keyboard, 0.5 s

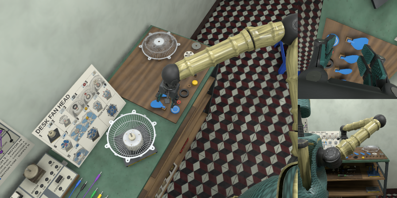R -25 1066 636, -13 99 7, -88 -15 45, 63. Base. Camera 1201, -9 85 52, 99 11 0

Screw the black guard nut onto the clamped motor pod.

> d70 f54 w79 k2 q27 l6
